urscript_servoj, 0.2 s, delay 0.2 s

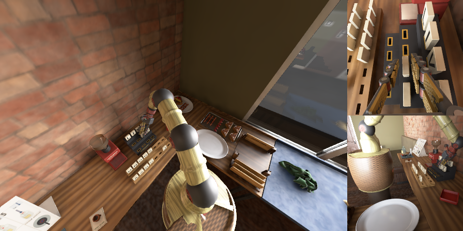R joints 12 51 21 70 39 63 38, 665 28 133, -16 60 -78, 97 26 0, 29. Torso joints 417. Base. Camera 44 143 1045, 52 -39 -76, -60 -80 0
servoj([0.2031, 0.8912, 0.3724, 1.2189, 0.6751, 1.0998, 0.6565])
rq_move(199)
set_torso([0.417])
set_base([0.000, 0.000, 0.0000])

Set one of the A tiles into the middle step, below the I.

servoj([0.2026, 0.8699, 0.3695, 1.2306, 0.6710, 1.1092, 0.6655])
